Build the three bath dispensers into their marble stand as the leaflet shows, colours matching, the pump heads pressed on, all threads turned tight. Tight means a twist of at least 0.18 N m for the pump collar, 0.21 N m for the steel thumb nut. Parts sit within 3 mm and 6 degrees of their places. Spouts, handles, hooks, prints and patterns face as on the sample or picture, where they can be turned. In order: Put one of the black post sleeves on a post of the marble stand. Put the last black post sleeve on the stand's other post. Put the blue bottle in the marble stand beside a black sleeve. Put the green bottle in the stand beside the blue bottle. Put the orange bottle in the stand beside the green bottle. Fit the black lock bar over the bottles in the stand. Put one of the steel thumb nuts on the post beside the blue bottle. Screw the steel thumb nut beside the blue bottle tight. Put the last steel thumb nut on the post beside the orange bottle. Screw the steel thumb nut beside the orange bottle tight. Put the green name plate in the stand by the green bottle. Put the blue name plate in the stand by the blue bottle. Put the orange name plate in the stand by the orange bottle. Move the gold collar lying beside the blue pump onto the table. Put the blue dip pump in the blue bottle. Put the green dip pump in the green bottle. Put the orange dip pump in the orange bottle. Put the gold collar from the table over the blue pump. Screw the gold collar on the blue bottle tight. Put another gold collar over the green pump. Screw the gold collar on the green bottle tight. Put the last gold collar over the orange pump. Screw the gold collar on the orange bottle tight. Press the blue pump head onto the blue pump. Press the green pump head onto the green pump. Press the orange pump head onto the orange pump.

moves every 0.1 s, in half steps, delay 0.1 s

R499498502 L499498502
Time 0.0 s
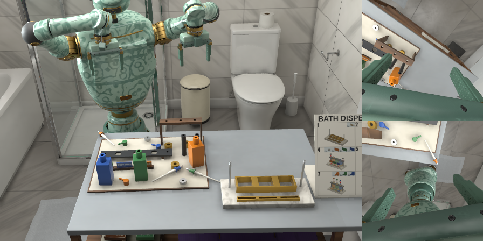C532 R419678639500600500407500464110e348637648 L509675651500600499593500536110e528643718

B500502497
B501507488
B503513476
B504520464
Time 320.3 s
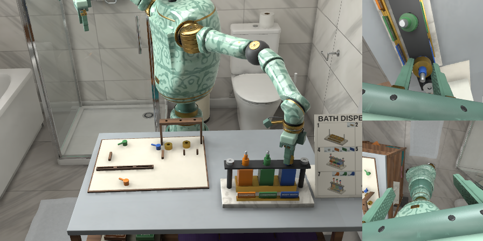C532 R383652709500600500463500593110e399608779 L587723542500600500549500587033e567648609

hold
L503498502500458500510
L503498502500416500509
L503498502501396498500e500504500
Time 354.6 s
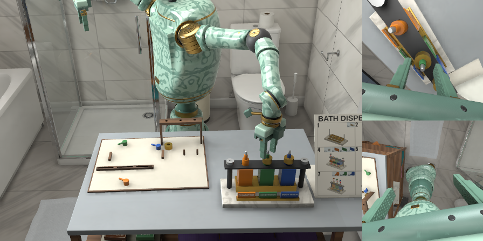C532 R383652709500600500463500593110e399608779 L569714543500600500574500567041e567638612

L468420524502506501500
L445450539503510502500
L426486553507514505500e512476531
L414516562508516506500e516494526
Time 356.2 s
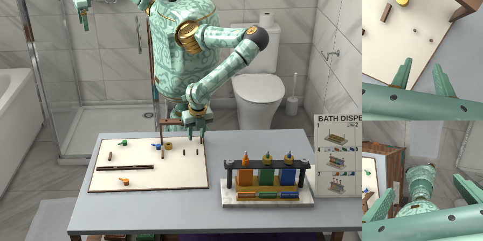C532 R383652709500600500463500593110e399608779 L505728589495598518595500530040e564635609

L416546563508516503500
L418544560508516503500
L423544556508516503500
L439542548506514502500
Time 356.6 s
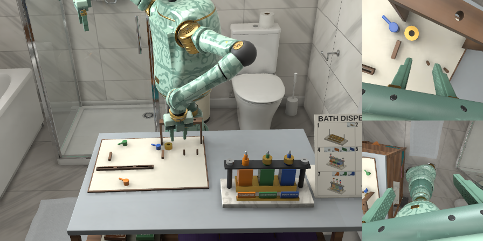C532 R383652709500600500463500593110e399608779 L489736601496597523598500519040e552643597

L456536535503510502500
L471528524
L485520514502502501500
L495512507
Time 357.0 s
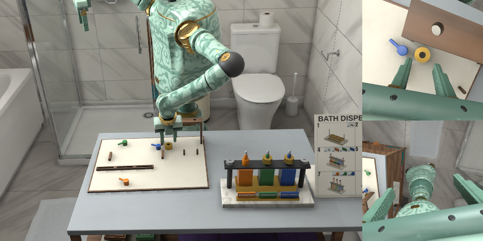C532 R383652709500600500463500593110e399608779 L479745609497596526599500512040e541651590

hold
hold
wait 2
L499506504
L499514509
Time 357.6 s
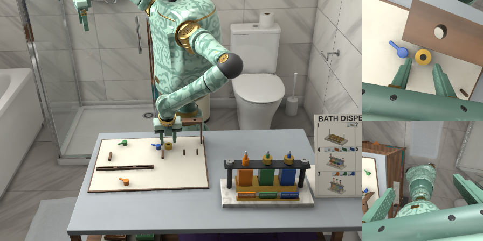C532 R383652709500600500463500593110e399608779 L478746610497596527599500511040e539652589

L499522512500502500500
L500524510
L500524510
L501522508
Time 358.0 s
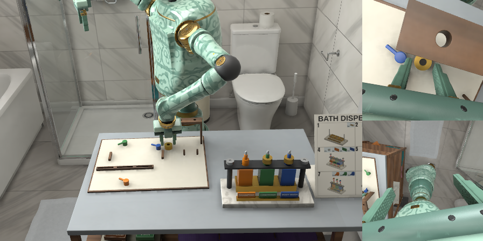C532 R383652709500600500463500593110e399608779 L478750612497596527599500511040e537654588

L500518507
L499514504
L499508502
hold
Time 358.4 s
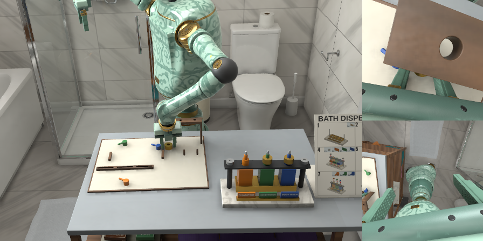C532 R383652709500600500463500593110e399608779 L478755613497596527599500511040e535655588

hold
L502500501500500500488
hold
hold
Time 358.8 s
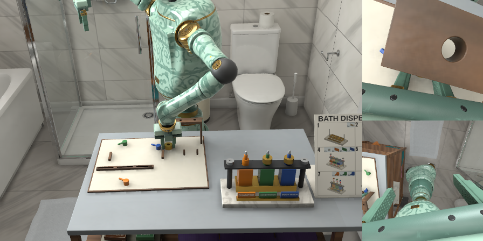C532 R383652709500600500463500593110e399608779 L478755613497596527599500511033e534656587

hold
L500496500
L501484496500500500493
L500472493
L500470493
L502474494
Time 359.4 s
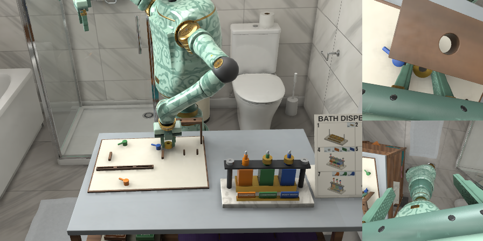C532 R383652709500600500463500593110e399608779 L478752612497596527599500511033e536654588

L501484496
hold
hold
hold
L505488496500490500500
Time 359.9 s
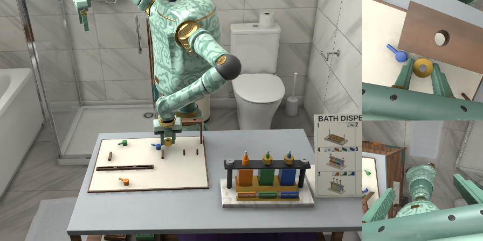C532 R383652709500600500463500593110e399608779 L478749611497596527599500511033e538653589

L513476489500478500500e532486513
L519468479500462500500
L527466473500448500500
L533466464500438500500
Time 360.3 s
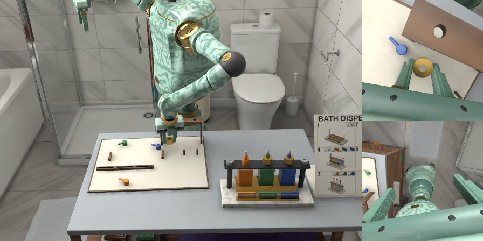C532 R383652709500600500463500593110e399608779 L480745609493596526597500526033e543650591

L538468461500432500500
L540470457500428500500e561472548
L540470457500428500500e557480551
L540470457500428500500e556480552
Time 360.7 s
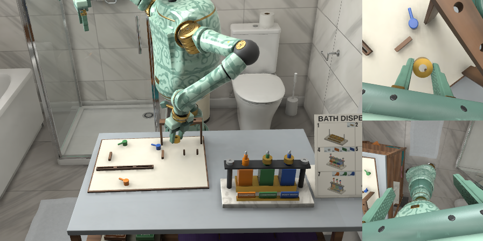C532 R383652709500600500463500593110e399608779 L488738601481596520573500569033e556643600

L543470457500428500500e549482552
L544472455500428500500e543484550
L544472455500428500500e537488548
L544472455498428499500e532490545
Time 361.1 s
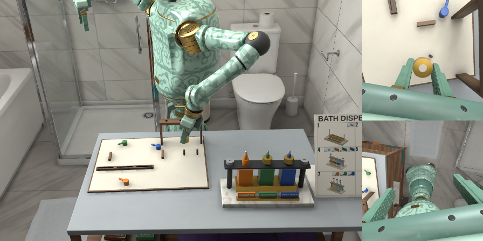C532 R383652709500600500463500593110e399608779 L495732592474596510534500594033e567639611

L545470454498426499500e528492544
L545470454500428500500e524494539
L547470455500428500500e518494533
L547470455501428498500e515494528
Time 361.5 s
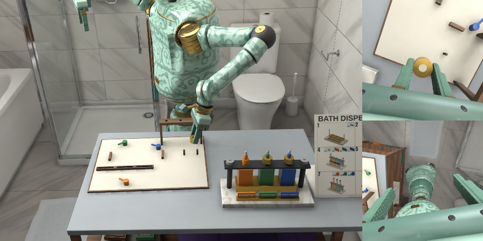C532 R383652709500600500463500593110e399609779 L506726581473596493475500597033e573637620

L546472456500428497500e511496523
L547470455498428499500
L548470456498428499500
L550472457500426500500
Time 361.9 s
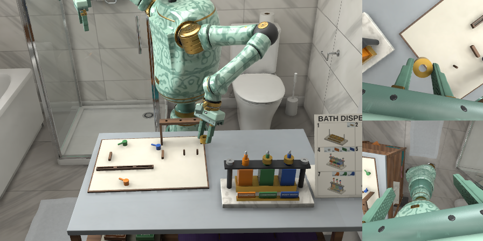C532 R383652709500600500463500593110e399609779 L516719572481596481429500570033e576636626

L549472459500426500500e502498504
L549470459498428499500e500498500
L549470459498428499500e494496491
L549472459501428498500e490492486
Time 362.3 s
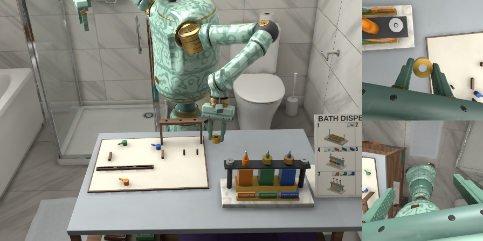C532 R383652709500600500463500593110e399608779 L526713562493596474403500523033e576635627

L551472460500426500500e488492482
L551472460498428499500e487492481
L549474462500430497500e485492477
L549478462500430497500e483496473
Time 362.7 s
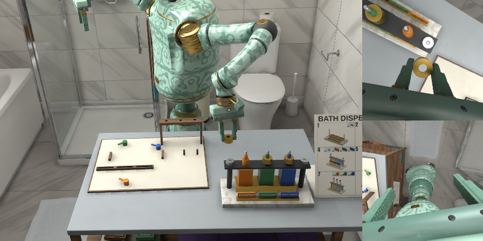C532 R383652709500600500463500593110e399608779 L537707554508596474404500470033e574634624

L548486460498434499500
L544502465498448499500
L538514471500464500500
L526522481500482500500
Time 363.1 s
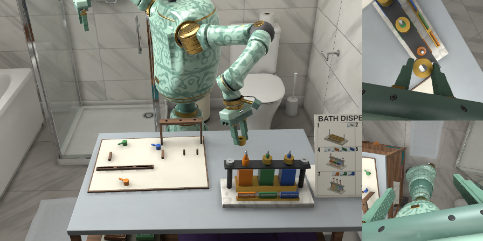C532 R383652709500600500463500593110e399608779 L547705546519596481428500431033e571634618

L511522491498494499500
hold
hold
hold
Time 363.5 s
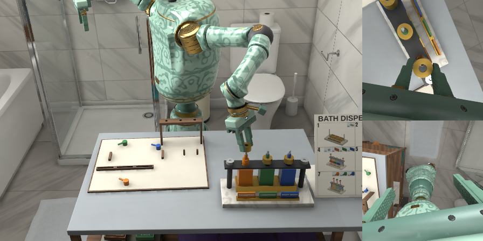C532 R383652709500600500463500593110e399608779 L550709543521596482435500424033e569636615

L502500501
hold
L500504500
L500508500
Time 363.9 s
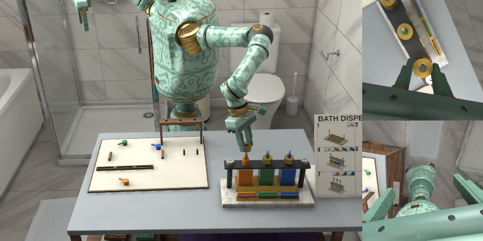C532 R383652709500600500463500593110e399608779 L550709543521596482434500425033e569636615

L502510501
L502510501
L500510500
L500510500
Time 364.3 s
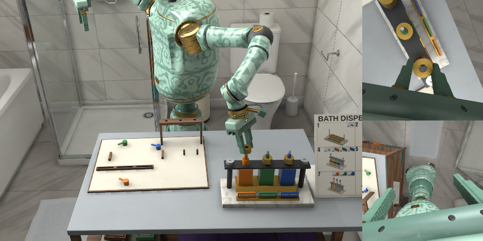C532 R383652709500600500463500593110e399608779 L550711543521596482434500425033e569636615

L500510500
L500512500
L502512501
L502510501
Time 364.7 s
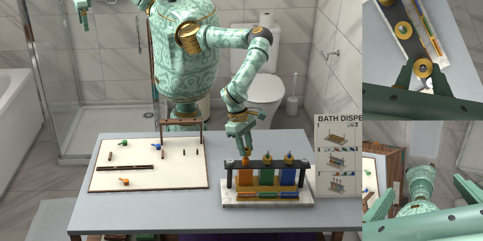C532 R383652709500600500463500593110e399608779 L550714543521596482434500425033e569637614

L499510502
L499510502
L500510500
L500510500
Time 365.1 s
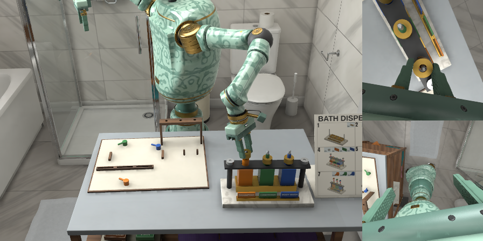C532 R383652709500600500463500593110e399608779 L550716543521596482434500425033e569638614

L502510501
L502510501
L500510500
L500512500
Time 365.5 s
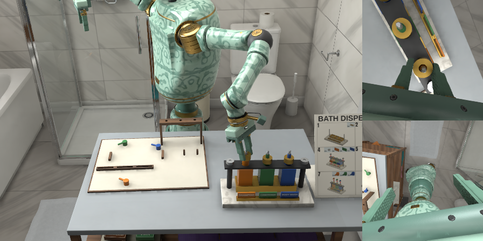C532 R383652709500600500463500593110e399608779 L550719543521596482434500425033e569639613

L500512500
L500510503e503512500
L499510502
L500512500
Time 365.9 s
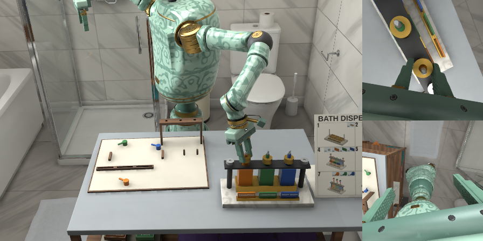C532 R383652709500600500463500593110e399608779 L550721543521596482434500425033e569641613

L500500500
hold
hold
hold
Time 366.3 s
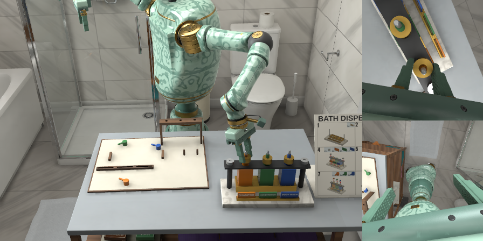C532 R383652709500600500463500593110e399608779 L550721543521596482434500425033e569641613

hold
hold
L500500503500472500510
L500500503502442501509
L500500500504428508500
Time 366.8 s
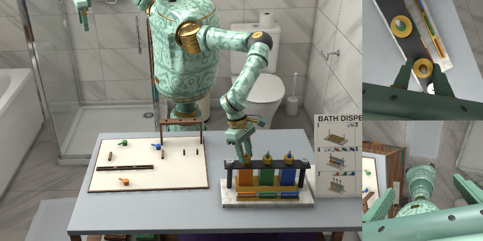C532 R383652709500600500463500593110e399608779 L550721543522596483440500420043e568641612

L500500500505428513500
L500500503504428518500e496524492
L499500502502430518500
L499500502499428519500
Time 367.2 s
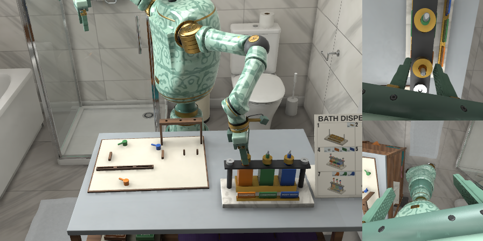C532 R383652709500600500463500593110e399608779 L550721543519598498489500401042e565644608

L499500502496430519500
L499500502493428520500
L500500500493430517500
L500500500496428509500e513522516
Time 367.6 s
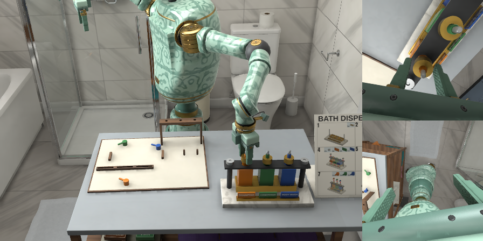C532 R383652709500600500463500593110e399608779 L550721543504600502541500409042e567648610

L500500500498442503486
L500500500500504500500
L500500500500572500500
L499500502500606500500
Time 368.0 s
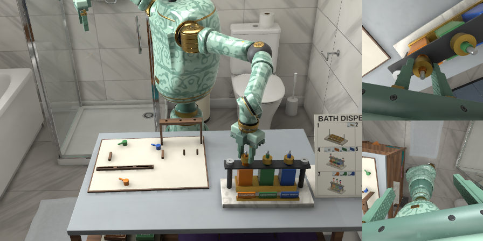C532 R383652709500600500463500593110e399608779 L550721543499600500567501425033e569651611

L500500500498614499500e498490499
L500500500500614500492
L500500500499612502500
L500500500497612500500e500492500
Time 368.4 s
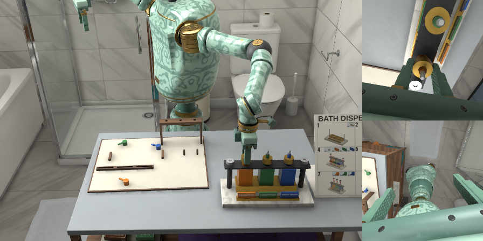C532 R383652709500600500463500593110e399608779 L550722543499600501493501400033e568648611

L500500500498612499500
L500500500499612502500e498494499
L500500500499614502500
L500500500499612502500e500496503
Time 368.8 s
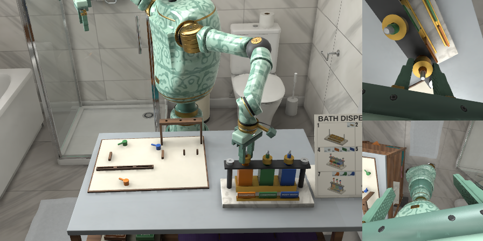C532 R383652709500600500463500593110e399608779 L550722543499600501422500437033e567646610

L500500500499612502500
L500498500499612502500
L500498500499612502500e500496500
L500498500499612502500
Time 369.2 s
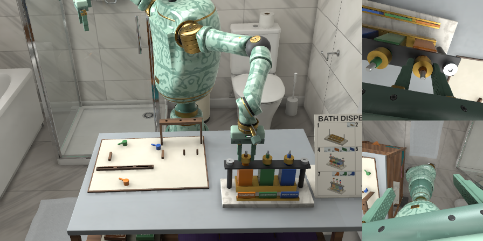C532 R383652709500600500463500593110e399608779 L550722543500600501401500515033e567644610

L500498500499612502500
L500498500499614502500e500496500
L500498500500612503500
L500498500500612503500
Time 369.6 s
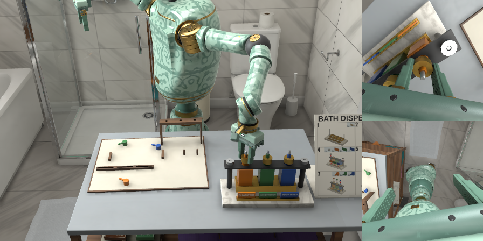C532 R383652709500600500463500593110e399608779 L550722543500600500444500583033e566643610

L500498500499612502500e498498496
L500498500500612500500
L500498500500612500500e500502500
L499498502500612500500
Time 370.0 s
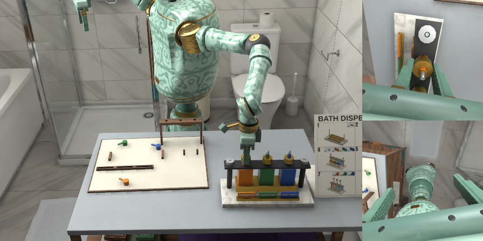C532 R383652709500600500463500593110e399608779 L550722543499600500523500597033e566642609

L500498500500604500500
L499498502500568500500
hold
hold
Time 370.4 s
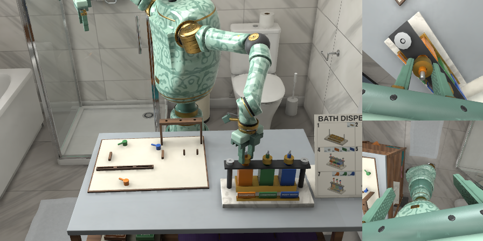C532 R383652709500600500463500593110e399608779 L550722543500600500580500561033e566641609

hold
L500498500500452500510
L500498500500402500509e504506505
L502498501500380500500
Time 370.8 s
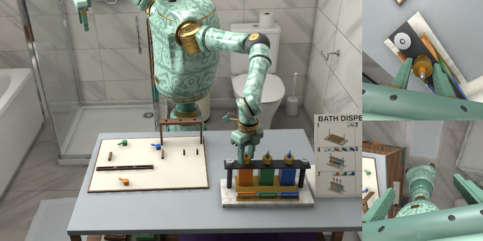C532 R383652709500600500463500593110e399608779 L550722543500600500572500569043e566641609

L502500501500380500500
L502500501500378500500e503506502
L500500500500378500500
L500500500500378500500e503508502
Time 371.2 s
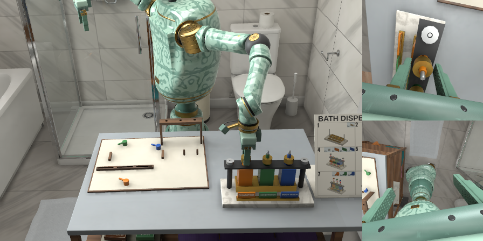C532 R383652709500600500463500593110e399608779 L550722543500600500493500600042e566642609

L500500500500380500500
L502498501500380500500e505508503
L500498503500380500500
L499500502500378500500
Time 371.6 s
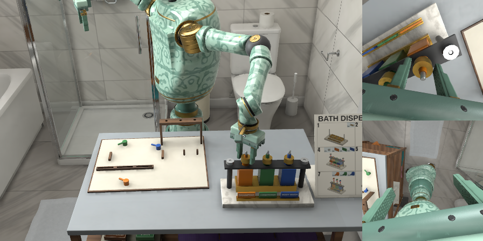C532 R383652709500600500463500593110e399608779 L550722543499600500418500558042e567643610

L500500500500380500500e503510502
L500498500500380500500
L500498500500378500500
L502500501500378500500e503510502
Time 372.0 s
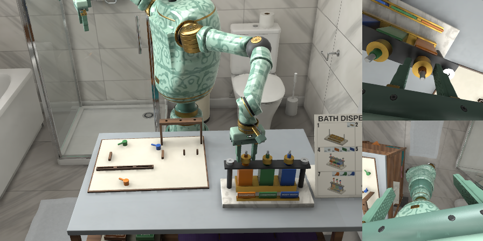C532 R383652709500600500463500593110e399608779 L550722543499600500404499473042e567645610

L500500500500380500500
L500500500502380501500e502512501
L499500502502378501500
L500500503500380500500e505514503
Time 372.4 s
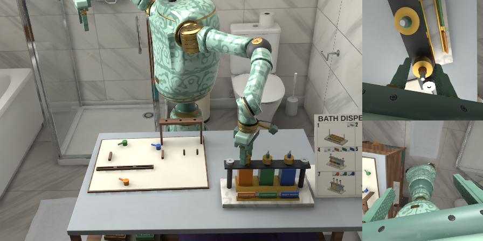C532 R383652709500600500463500593110e399608779 L550722543499600500460499408042e568647611

L502498501500382500500
L500498500500380500500e501516498
L500500500502378501500
L500500500502380501500
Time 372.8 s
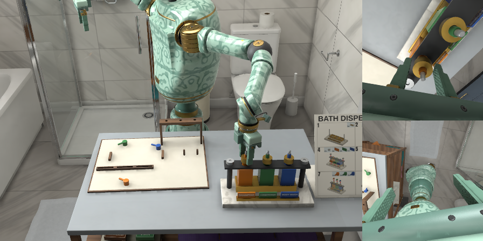C532 R383652709500600500463500593110e399608779 L550722543499600500536500407042e569650611

L502500501500398500485e501514498
L499500502500478500500
L499500502500566500500
L499500502500612500500e498488499
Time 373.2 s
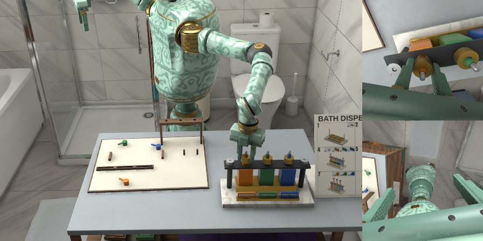C532 R383652709500600500463500593110e399608779 L550722543499600500588500453033e569652612

L500500500500622500493
L500500500500622500504
L500500500498620499500e498490499
L500500500498620499500
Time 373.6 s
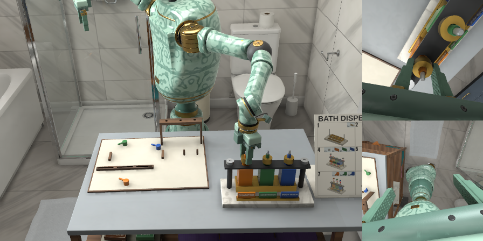C532 R383652709500600500463500593110e399608779 L550722543499600500522500403033e568648611

L500498500500622500500
L500498500499624502500e498492499
L500498500497622500500
L500498500497620500500
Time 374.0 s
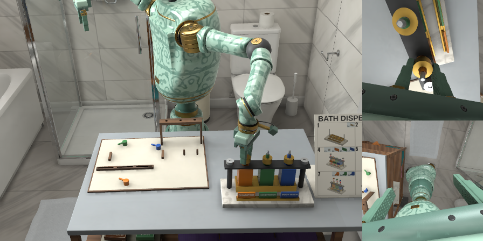C532 R383652709500600500463500593110e399608779 L550722543499600500438500421033e568646610

L500498500497622500500e500494500
L500498500500622500500
L500498500500620500500
L500498500499622502500e498494499
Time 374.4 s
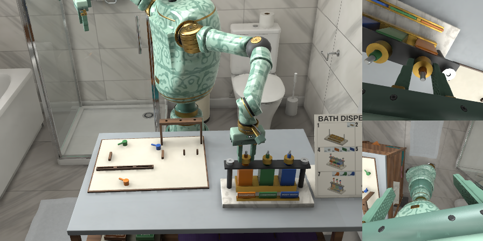C532 R383652709500600500463500593110e399608779 L550722543500600500400500498033e567645610

L500498500499622502500
L500498500499620502500e500498500
L500498500500622500500
L500498500500620500500
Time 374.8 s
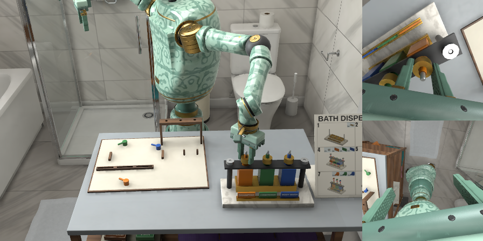C532 R383652709500600500463500593110e399608779 L550723543499600500428500569033e567643610

L500498500500622500500e498498499
L500498500500622500500
L500498500499622502500
L500498500499620502500e500496503
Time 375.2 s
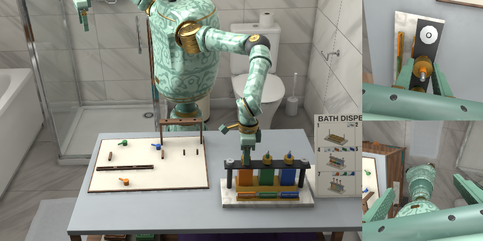C532 R383652709500600500463500593110e399608779 L550723543500600500519500598033e566642609

L500498500498612499500
L500498500498574499500
hold
L500498500500504500500
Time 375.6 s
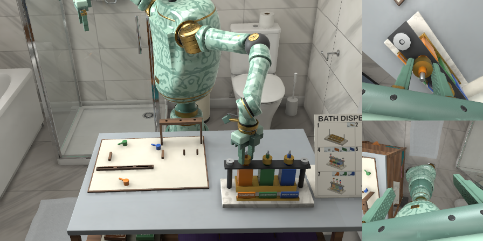C532 R383652709500600500463500593110e399608779 L550723543500600500581500559033e566641609

hold
hold
L500498500499450502510
L500498500499402502509e505506503
L500498500500380500500
